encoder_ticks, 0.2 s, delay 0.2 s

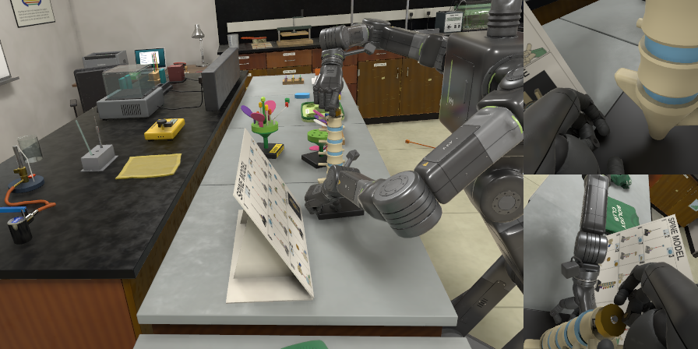R joints 104 56 -94 120 111 -57 -16, 362 -118 291, 0 0 -100, 21 98 0, 25, tips 16 19 106, 16 74 107, 7 43 74, -10 40 66, -21 39 59. L joints 58 28 -93 99 42 -33 66, 387 -70 18, -25 -43 -87, -86 50 0, 14, tips 17 -26 106, 17 -67 108, 6 -43 74, -10 -40 66, -22 -39 59. Torso joints 387. Base. Camera 443 1063 638, 11 -91 -40, -99 -9 -7
3236,2685,981,3413,3307,1394,1863,25,16,19,106,16,74,107,7,43,74,-10,40,66,-21,39,59,2704,2363,987,3171,2527,1677,2795,14,17,-26,106,17,-67,108,6,-43,74,-10,-40,66,-22,-39,59,387,0,0,2048

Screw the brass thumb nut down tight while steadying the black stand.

3149,2579,1066,3241,3506,1168,1369,25,16,19,106,16,74,107,7,44,73,-10,40,66,-21,39,59,2701,2362,987,3170,2524,1677,2796,15,16,-26,107,16,-68,108,6,-43,75,-10,-40,66,-21,-39,60,387,0,0,2048
